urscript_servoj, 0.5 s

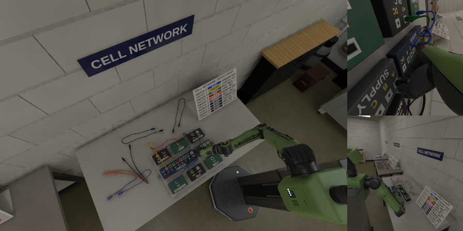R joints -21 37 117 -49 -14, 421 -377 915, 29 -62 -73, 89 46 -4, 0, tips 16 37 124, 16 58 125, 6 45 63, -10 43 56. Torso joints 811. Base. Camera 684 -134 2116, -10 -41 -91, -98 19 2
servoj([-0.3688, 0.6513, 2.0428, -0.8466, -0.2451])
rq_move(255)
set_thumb([0.016, 0.037, 0.124])
set_index([0.016, 0.058, 0.125])
set_middle([0.006, 0.045, 0.063])
set_ring([-0.010, 0.043, 0.056])
set_torso([0.811])
set_base([0.000, 0.000, 0.0000])

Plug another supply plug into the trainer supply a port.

servoj([-0.3676, 0.6519, 2.0419, -0.8489, -0.2453])
rq_move(238)
set_thumb([0.016, 0.032, 0.124])
set_index([0.015, 0.063, 0.126])
set_middle([0.006, 0.045, 0.064])
set_base([0.000, 0.000, 0.0002])
